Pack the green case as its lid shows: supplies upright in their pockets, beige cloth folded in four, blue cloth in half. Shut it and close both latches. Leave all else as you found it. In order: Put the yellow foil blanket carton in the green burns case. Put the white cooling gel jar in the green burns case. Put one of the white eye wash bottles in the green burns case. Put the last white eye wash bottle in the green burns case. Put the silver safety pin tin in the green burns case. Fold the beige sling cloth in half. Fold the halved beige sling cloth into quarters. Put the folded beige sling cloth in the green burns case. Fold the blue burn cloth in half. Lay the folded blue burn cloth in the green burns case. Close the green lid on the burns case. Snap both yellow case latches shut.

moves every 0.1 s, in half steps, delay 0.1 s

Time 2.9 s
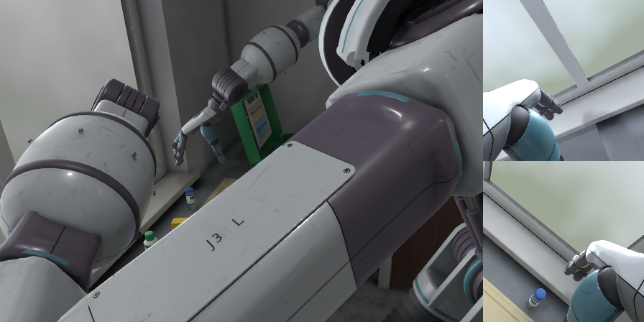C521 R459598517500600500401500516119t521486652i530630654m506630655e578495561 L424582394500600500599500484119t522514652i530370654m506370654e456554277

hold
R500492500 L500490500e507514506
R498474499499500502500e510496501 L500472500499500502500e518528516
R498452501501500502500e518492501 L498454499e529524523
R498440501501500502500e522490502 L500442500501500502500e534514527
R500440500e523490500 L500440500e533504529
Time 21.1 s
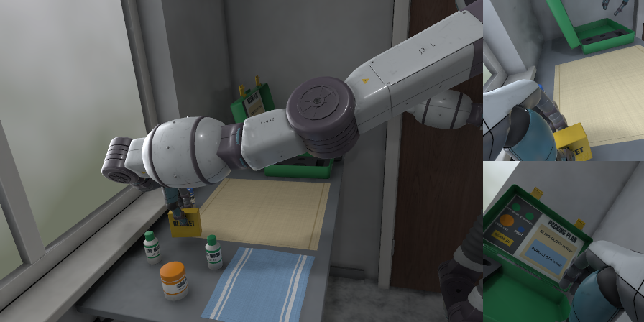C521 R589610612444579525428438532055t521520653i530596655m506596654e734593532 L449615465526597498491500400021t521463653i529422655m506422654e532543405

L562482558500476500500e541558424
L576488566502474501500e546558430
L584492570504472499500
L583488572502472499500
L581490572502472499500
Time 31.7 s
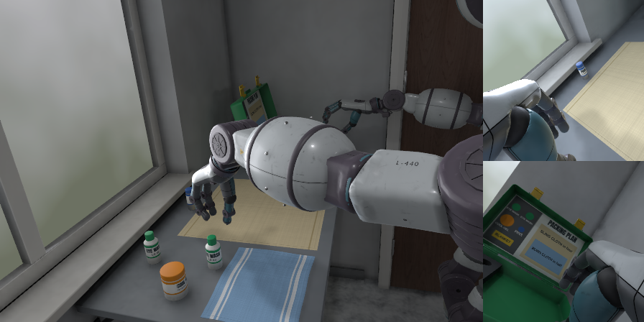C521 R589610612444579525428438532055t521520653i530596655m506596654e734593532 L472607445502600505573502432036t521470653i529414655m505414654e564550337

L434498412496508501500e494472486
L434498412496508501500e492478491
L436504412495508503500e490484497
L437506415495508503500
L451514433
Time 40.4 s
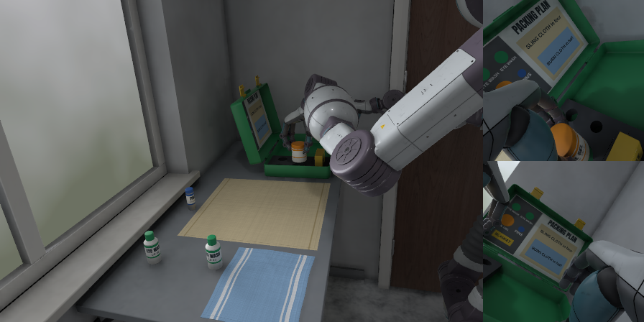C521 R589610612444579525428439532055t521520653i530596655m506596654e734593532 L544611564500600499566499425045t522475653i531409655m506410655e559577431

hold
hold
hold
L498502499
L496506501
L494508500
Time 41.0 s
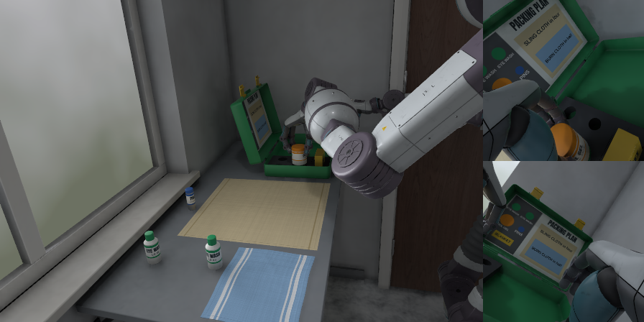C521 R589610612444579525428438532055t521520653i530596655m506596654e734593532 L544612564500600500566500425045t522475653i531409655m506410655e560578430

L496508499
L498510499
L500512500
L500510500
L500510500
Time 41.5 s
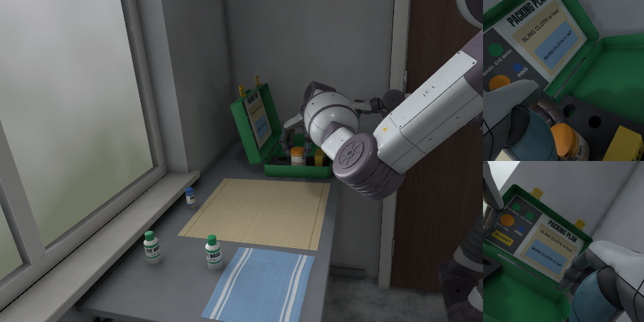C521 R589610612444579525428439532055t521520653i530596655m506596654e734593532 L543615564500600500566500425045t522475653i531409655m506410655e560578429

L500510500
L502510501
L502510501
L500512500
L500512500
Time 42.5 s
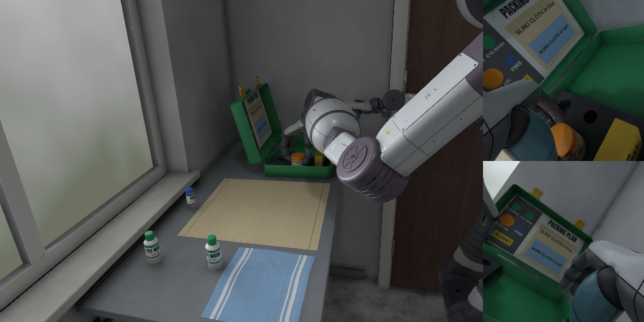C521 R589610612444579525428438532055t521520653i530596655m506596654e734593532 L543621564500600500566500425045t522475653i531409655m506410655e562580429

L501510498
L501514498
hold
L500500500
hold
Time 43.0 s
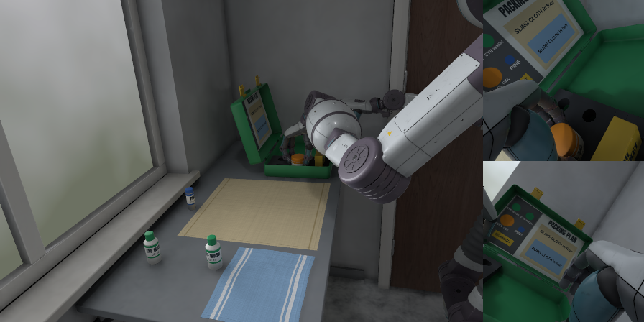C521 R589610612444579525428438532055t521520653i530596655m506596654e734593532 L543622564500600500566500425045t522475653i531409655m506410654e563581429

hold
hold
hold
L498500499
Lt502482496i499513497m500506498
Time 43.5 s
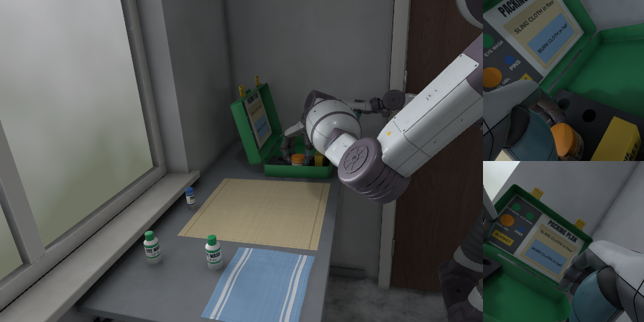C521 R589610612444579525428438532055t521520653i530596655m506596654e734593532 L543622564500600500566500425045t522475653i531409655m506410654e563581429

Lt500499500i500501500m500501500
Lt500501500i500499500m500499500
hold
Li500499500m500499500
Lt500500499i500499500m500499500
Lt500504500i500495500m500495500
Lt500506500i499494500m500494500
Lt500504501i499497500m500496500
Lt500501501i499500500m500499500
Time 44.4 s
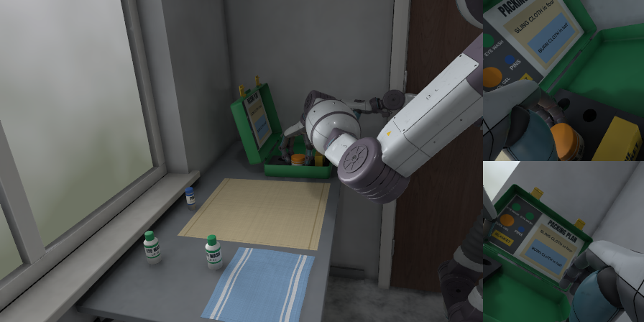C521 R589610612444579525428438532055t521520653i530596655m506596654e734593532 L543622564500600500566500425059t522482653i531402655m506403655e563581429

hold
Lt500498500
Li500501500
hold
L500486500
L500464500
L493448488
L481442465500502500500
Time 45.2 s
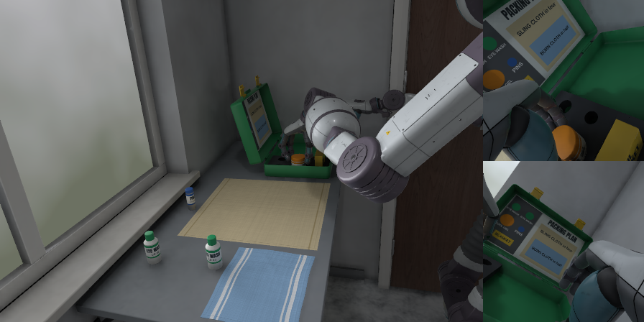C521 R589610612444579525428438532055t521520653i530596655m506596654e734593532 L543619564500600500566500425057t522481653i530403655m506403655e562580429

L466454438500504500500e469480443
L453474418500504500500e469482420
L447492405501504498500e475486407
L445498403499506498500e483486403
L445496405498506499500e484480404
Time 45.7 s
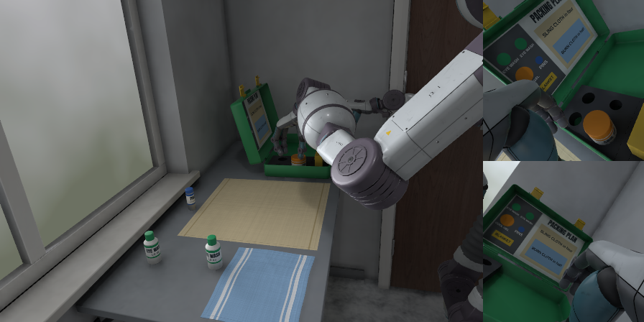C521 R589610612444579525428439532055t521520653i530596655m506596654e735593532 L534609547499600500564501423057t522481653i530403655m506403655e555576413

L447496405500506500500e486476404
L447498403501506498500
L445496403501506498500
L445496405
L447496405499504498500
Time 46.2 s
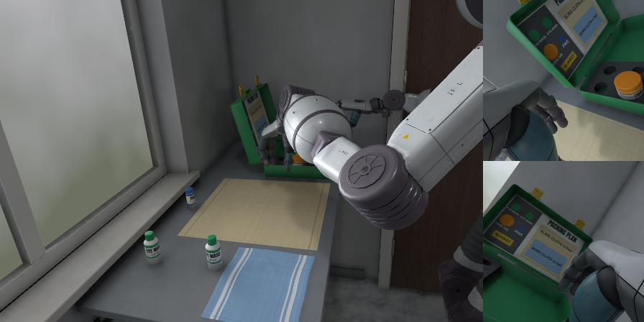C521 R589610612444579525428438532055t521520653i530596655m506596654e735593533 L519608521499600500559501419057t522481653i530403655m506403655e552570387

L447496405498506499500e498460414
L445496403500506500500
L447496403501506498500
L447498403501506498500
L445496405500504500500
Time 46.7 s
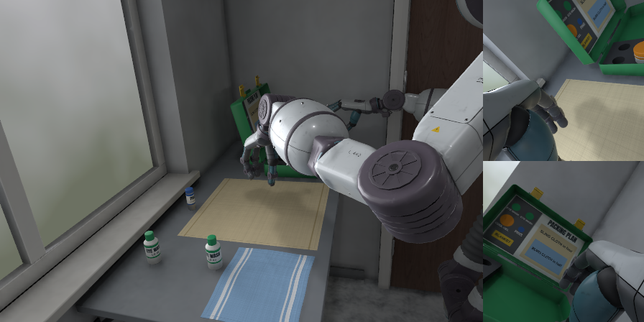C521 R589610612444579525428438532055t521520653i530596655m506596654e735592532 L505607496500600500555500416057t522481653i530403655m506403655e553560364

L447496405500504500500
L447496405498506499500
L445496403500506500500
L447496403501504498500e510456445
L447498403501504498500
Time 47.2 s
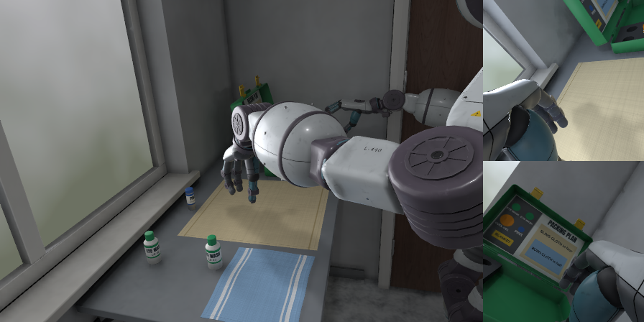C521 R589610612444579525428438532055t521520653i530596655m506596654e735592532 L491606473499600500550500414057t522481653i530403655m506403655e556550347

L447494405500506500500
L447496405500506500500
L448498406498504499500
L451504411498504499500
L461516432500504500500
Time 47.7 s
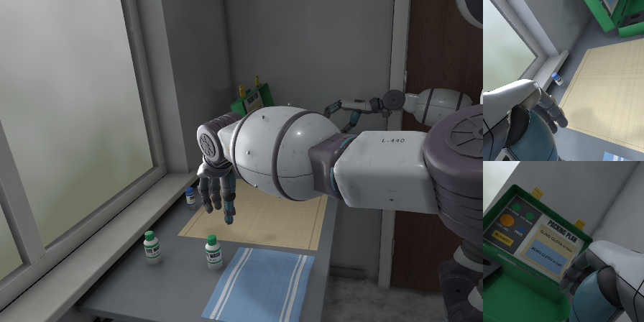C521 R589610612444579525428438532055t521520653i530596655m506596654e734593532 L475605445500600500546500411057t522481653i530403655m506403655e559541335

L480534463
L495534488
L500518500
hold
hold
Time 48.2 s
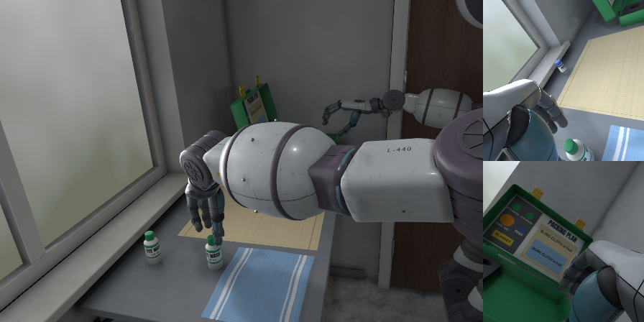C521 R589610612444579525428438532055t521520653i530596655m506596654e734593532 L470610436500600500544500410057t522481653i530403655m506403655e560542334

hold
L502516501t499497500i500504500m500504500
L501532502m500502500
L501544502t500487499i500509499m500504499
L498542501t500498500i500501500m500502500
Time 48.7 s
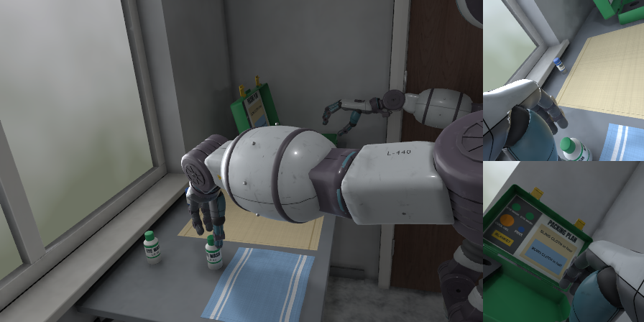C521 R589610612444579525428439532055t521520653i530596655m506596654e734593532 L470614436500600500544500410052t521479653i530406655m506405655e561543335

L499538502t500495499i500504499m500504499
L502532501t500504500i500497500m500501500e498506506
L501518498
hold
hold
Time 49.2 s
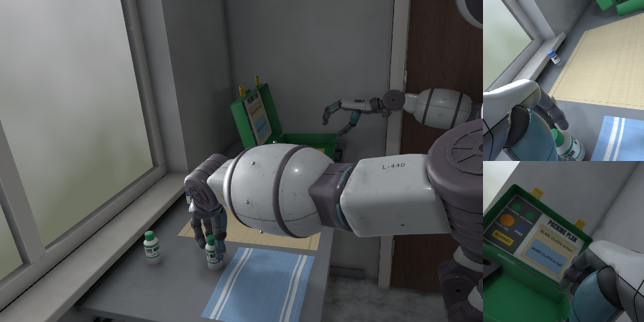C521 R589610612444579525428439532055t521520653i530596655m506596654e734593532 L470623436500600500544500410046t521475653i530409654m506408654e561546337

hold
Lt500497500i500503500m500503500
Lt500493500i500507500m500506500
Lt500490500i500510500m500509500
Lt500489500i500511500m500511500
Lt500490500i500511500m500511500
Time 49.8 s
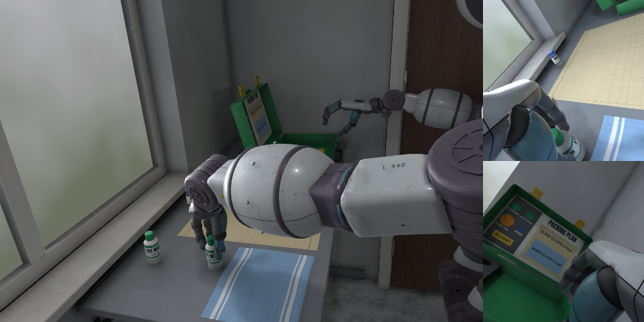C521 R589610612444579525428438532055t521520653i530596655m506596654e734593532 L470623436500600500544500410032t521468653i530416655m506415654e561546337

Lt500503500i500499500m500511500
L500502500t501488496i499508497m500502498
Lt502473491i499516494m500504496
Lt502469490i499517494m500504496
Lt502475493i500515496
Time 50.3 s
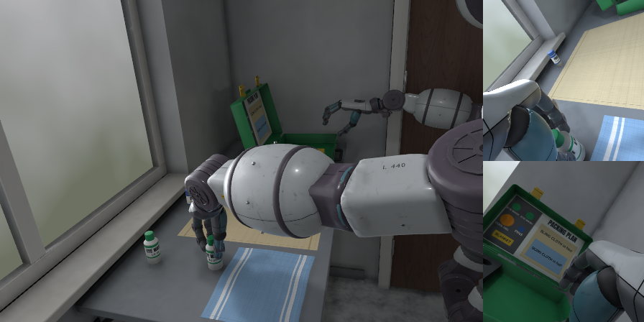C521 R589610612444579525428439532055t521520653i530596655m506596654e734593532 L470623436500600500544500410027t521467653i530419654m506420654e561546337

L500488500t503475493i500517495m501507498
L500464500
L505448518t503474492i499518494
L519450549i499519494m500508497
L531464580t503470490i499521493m500510496
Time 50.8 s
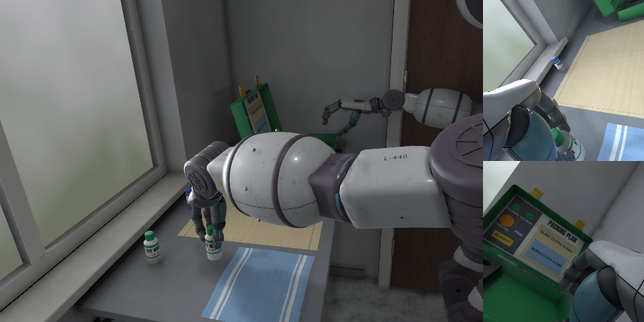C521 R589610612444579525428438532055t521520653i530596655m506596654e734593532 L471615438500600500544501410026t521466653i530418654m506419654e560544335

L537478594t504467488i499523492
L539488601t504466488i499524492m501511496
L540490604
L539488601e477520551
L541490602e476520553
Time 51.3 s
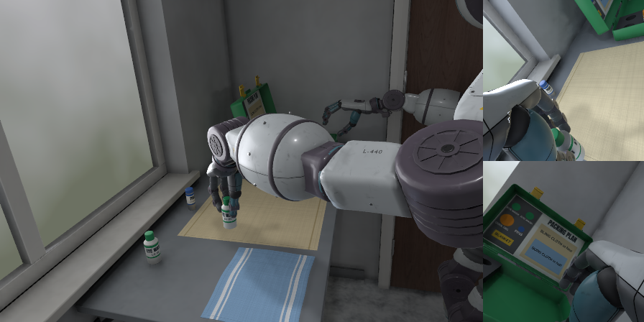C521 R589610612444579525428439532055t521520653i530596655m506596654e734593532 L482610464500600500544500410026t521466653i531419654m506420654e556548345

L541492602e477524558
L543494602e479528563
L541488602
L541488602
L543492602
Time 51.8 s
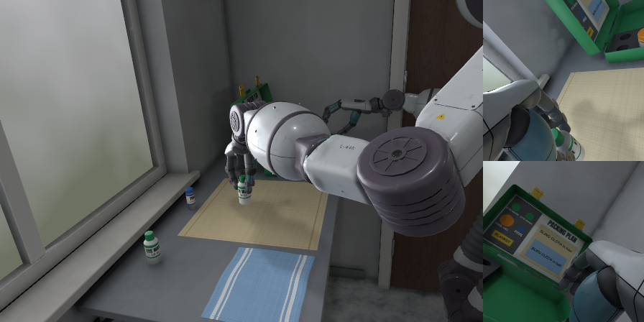C521 R589610612444579525428438532055t521520653i530596655m506596654e734593532 L493608491500600500545500410026t521466653i531419654m506420654e550555361

L541490602
L541490602
L541492602e485514581
L541490602
L541490602
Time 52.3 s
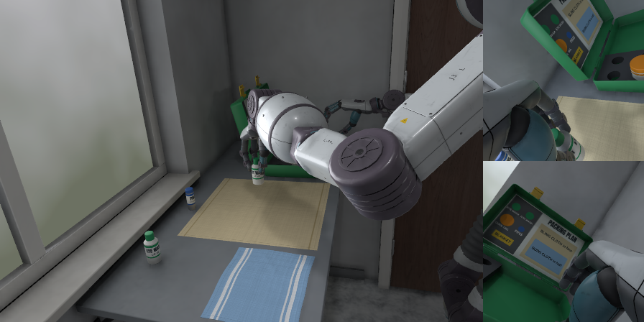C521 R589610612444579525428439532055t521520653i530596655m506596654e734593532 L504605518500600500545500410026t521466653i531419654m506420654e546561382

L542492600
L541490602
L541488602
L543490602e500502592
L542490600e502498592
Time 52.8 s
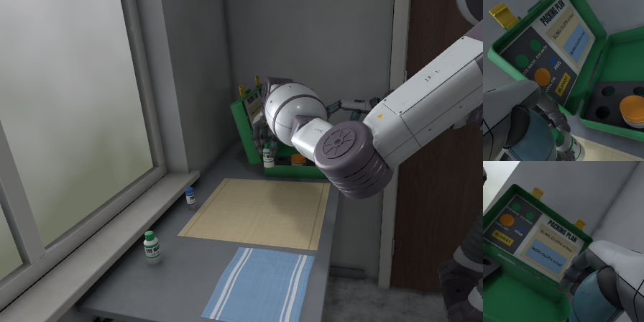C521 R589610612444579525428439532055t521520653i530596655m506596654e734593532 L516603545500600500545500410026t521466653i531419654m506420654e545564407

L542490600e506498593
L537506588e512502581
L527530564
L515546536
L507550512
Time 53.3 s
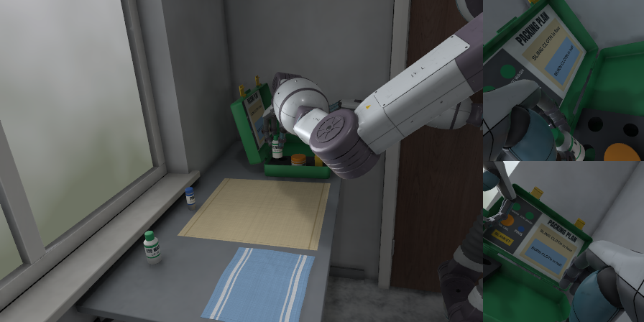C521 R589610612444579525428439532055t521520653i530596655m506596654e734593532 L525606568500600499545499410026t521466653i531419655m506420654e547564430

L500538500
hold
hold
Lt505466488
hold
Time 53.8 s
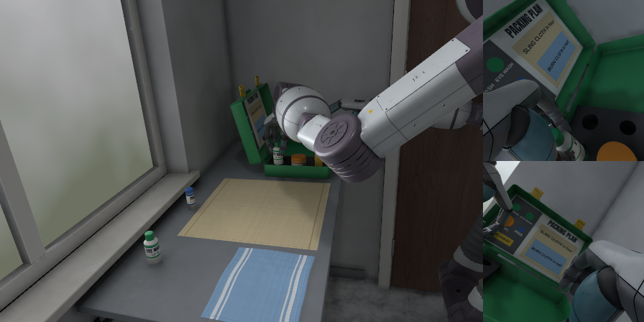C521 R589610612444579525428438532055t521520653i530596655m506596654e734593532 L525612568500600500545500410026t521466653i531419654m506420654e550567431

L501502498502500501500
L501506498504500499500
L502510499506500500500
L500510500
L500512500
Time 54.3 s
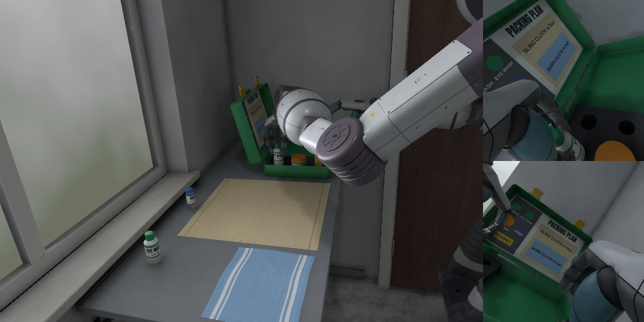C521 R589610612444579525428439532055t521520653i530596655m506596654e734593532 L526614568500600503545503411026t521466653i531419655m506420654e551569429

L499510502
L500512500
L500510500
L501510498
L500510500
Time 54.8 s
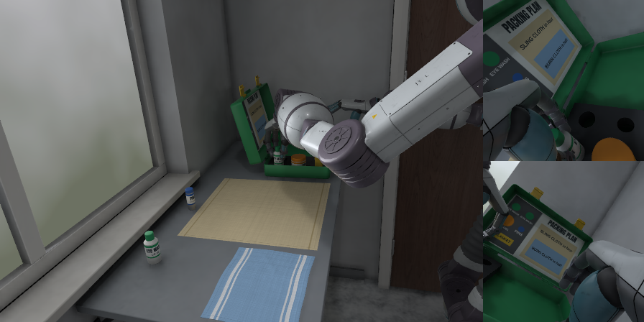C521 R589610612444579525428438532055t521520653i530596655m506596654e734593532 L525616569500600503544503410026t521466653i531419655m506420654e552570429

L500512500
L500512500
L500512500
L500510500
L502510501
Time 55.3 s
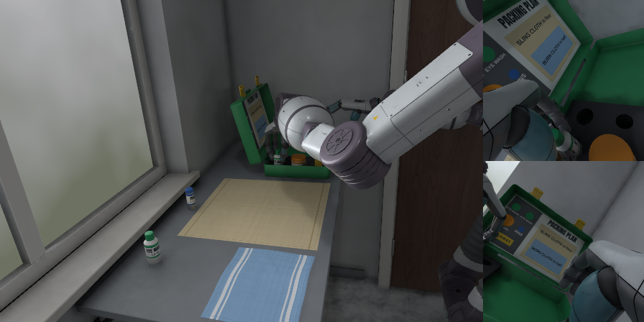C521 R589610612444579525428438532055t521520653i530596655m506596654e734593532 L525620569500600503545503411026t522466653i531419655m506420654e553571429

L500510500
L500512500
L500512500
L501512498
L501516498
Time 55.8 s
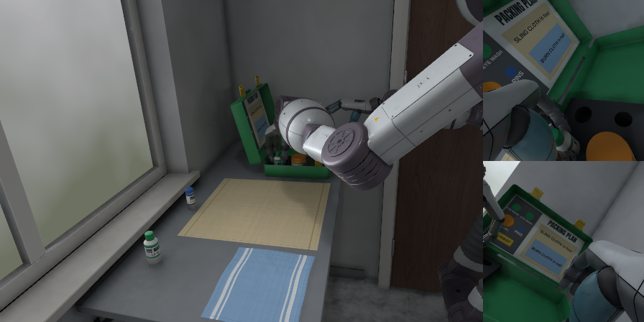C521 R589610612444579525428438532055t521520653i530596655m506596654e734593532 L525621569500600504544503411026t521466653i531419655m506420654e554572429

L500500500
hold
hold
hold
hold
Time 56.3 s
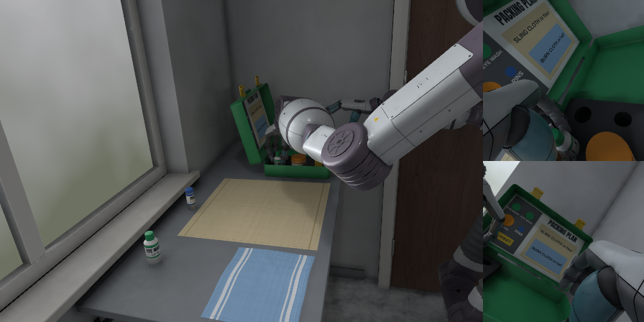C521 R589610612444579525428439532055t521520653i530596655m506596654e734593532 L525621569500600503544503410026t522466653i531419655m506420654e554572429

hold
Lt502482496i499512497m500506498
Lt501500500i500501500m500501500
Lt500501500i500499500m500499500
R500500500
Lt500500499i500499500m500499500
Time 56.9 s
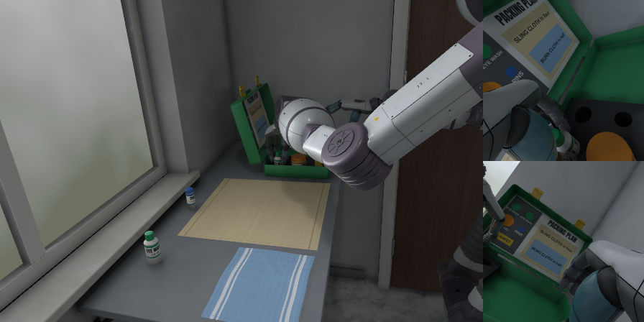C521 R589610612444579525428438532055t521520653i530596655m506596654e734593532 L525621569500600503545503411030t522468653i531417655m506419654e554572430

Lm500499500
Lt500504500i500495500m500494500
Lt500506501i499494500m500492500
hold
Lt500502500i499499499m500498500
Li500501500
Lt500499500i500501500
hold
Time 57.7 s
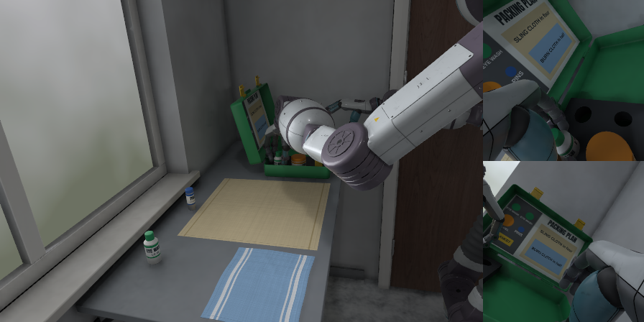C521 R589610612444579525428438532055t521520653i530596655m506596654e734593532 L525621569500600503545503411041t522473653i530411655m506411654e554572429

L500498500
L500486500
L500466500
L495446488
L486434469
L475444443
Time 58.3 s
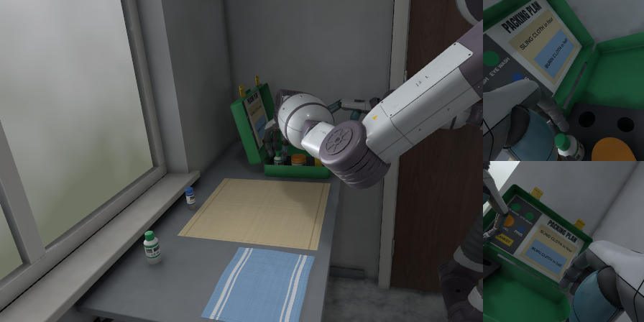C521 R589610612444579525428438532055t521520653i530596655m506596654e734593532 L525615568499600503545503411041t522473653i530412655m506411654e552570429

L466468417e476482426
L458490402
L457494398
L459498398499502498500
L456496400
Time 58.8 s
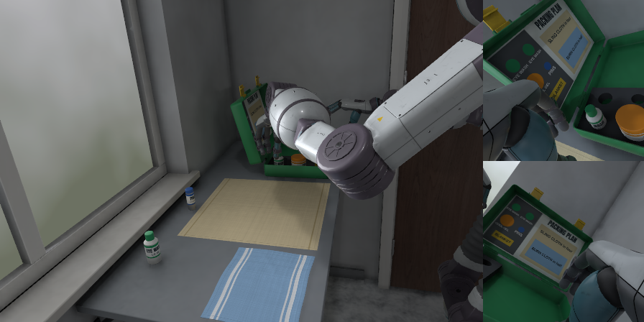C521 R589610612444579525428438532055t521520653i530596655m506596654e735592532 L516606546499600504545504411041t522473653i530412655m506411654e547567408

L454494401496500499500
L454496401e495476417
L450496402e496472420
L445496405e500474423
L442498408e501474432
